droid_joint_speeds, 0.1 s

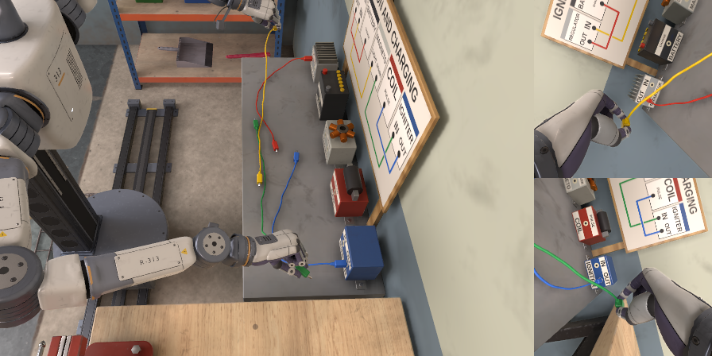R joints 105 72 -122 96 22 -18 39, 668 -441 930, 58 -33 -74, 76 55 35, 2, tips 10 33 125, 17 56 127, 7 45 62, -10 43 56, -22 41 51. L joints 108 71 -122 98 29 -23 41, 665 424 935, 52 30 -80, -81 46 -36, 2, tips 14 -36 124, 16 -61 126, 7 -45 62, -10 -42 56, -22 -42 51. Torso joints 619. Base. Camera 550 -772 1741, 6 57 -82, 100 -5 4

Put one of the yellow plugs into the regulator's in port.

[-0.03, -0.21, -0.24, -0.41, -0.08, 1.00, -0.38, 1.00, 0.000, 0.000, 0.000, 0.000, 0.000, 0.000, 0.000, 0.000, 0.000, 0.000, 0.000, 0.000, 0.000, 0.000, 0.000, -0.03, -0.23, -0.30, -0.43, -0.05, 1.12, -0.54, 1.00, 0.000, 0.000, 0.000, 0.000, 0.000, 0.000, 0.000, 0.000, 0.000, 0.000, 0.000, 0.000, 0.000, 0.000, 0.000, 0.000, 0.000, 0.000, 0.00]
